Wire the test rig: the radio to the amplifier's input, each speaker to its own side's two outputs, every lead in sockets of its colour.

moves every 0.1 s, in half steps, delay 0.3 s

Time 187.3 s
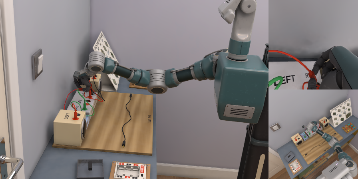C522 R443667642506598518427492568002t517534606i519557608m507545563r490542556l478541551e533649643

R515490483474508524500
R514492481472508525500
R514496477472506527500
R512498477474506526500
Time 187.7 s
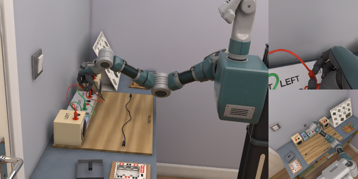C522 R445664639487599499433492574002t517534606i519557608m507545563r490542556l478541551e538655646

R510504477474508526500
R508508477474508526500
R504514480474508526500
R502518482474508524500
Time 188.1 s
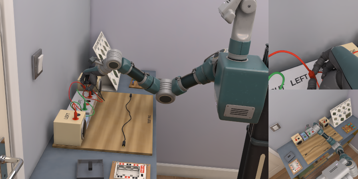C522 R447663634469593482439495579002t517534606i519557608m507545563r490542556l478541551e544662646

R501520486476506522500
R499520488482504518500
R499516492487504513500
R499512494
